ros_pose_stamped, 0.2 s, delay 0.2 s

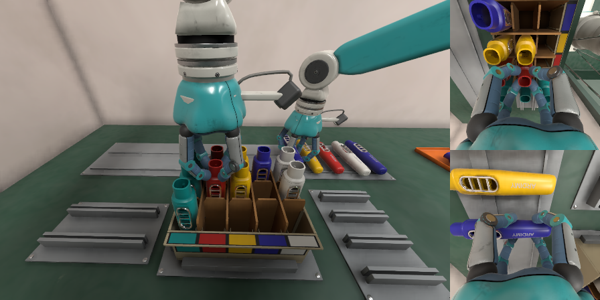R 532 -191 44, 2 1 -100, -71 70 -1, 36, tips 0 -26 122, 24 0 122, 0 23 122, -26 0 122. L 350 16 149, 1 -1 -100, -73 -69 0, 19, tips 0 18 123, 18 0 123, 0 -15 122, -15 0 122. Base. Head 0 34. Camera 166 0 305, 83 0 -56, 0 -100 0
right_pose: {position: {x: 0.5317, y: -0.1909, z: 0.0445}, orientation: {x: -0.385, y: 0.923, z: 0.002, w: 0.012}}
right_gripper: {position: 0.0357}
right_thumb: {thumb_x: 0.0000, thumb_y: -0.0260, thumb_z: 0.1224}
right_index: {index_x: 0.0240, index_y: 0.0000, index_z: 0.1219}
right_middle: {middle_x: 0.0000, middle_y: 0.0231, middle_z: 0.1218}
right_ring: {ring_x: -0.0257, ring_y: 0.0000, ring_z: 0.1224}
left_pose: {position: {x: 0.3503, y: 0.0163, z: 0.1489}, orientation: {x: 0.919, y: -0.395, z: 0.009, w: 0.002}}
left_gripper: {position: 0.0195}
left_thumb: {thumb_x: 0.0000, thumb_y: 0.0178, thumb_z: 0.1228}
left_index: {index_x: 0.0181, index_y: 0.0000, index_z: 0.1231}
left_middle: {middle_x: 0.0000, middle_y: -0.0151, middle_z: 0.1225}
left_ring: {ring_x: -0.0148, ring_y: 0.0000, ring_z: 0.1222}
base: {forward: 0.0000, left: 0.0000, turn_left: 0.000}
head: {pan: 0.001, tilt: 0.590}

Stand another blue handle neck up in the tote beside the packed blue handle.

right_pose: {position: {x: 0.5100, y: -0.1564, z: 0.0975}, orientation: {x: -0.480, y: 0.868, z: 0.009, w: 0.124}}
right_gripper: {position: 0.0207}
right_thumb: {thumb_x: 0.0000, thumb_y: -0.0096, thumb_z: 0.1151}
right_index: {index_x: 0.0033, index_y: 0.0000, index_z: 0.1120}
right_middle: {middle_x: 0.0000, middle_y: 0.0017, middle_z: 0.1120}
right_ring: {ring_x: -0.0024, ring_y: 0.0000, ring_z: 0.1119}
left_pose: {position: {x: 0.3539, y: 0.0183, z: 0.1666}, orientation: {x: 0.922, y: -0.387, z: 0.005, w: 0.007}}
left_gripper: {position: 0.0404}
left_thumb: {thumb_x: 0.0000, thumb_y: 0.0266, thumb_z: 0.1227}
left_index: {index_x: 0.0268, index_y: 0.0000, index_z: 0.1230}
left_middle: {middle_x: 0.0000, middle_y: -0.0275, middle_z: 0.1233}
left_ring: {ring_x: -0.0272, ring_y: 0.0000, ring_z: 0.1230}
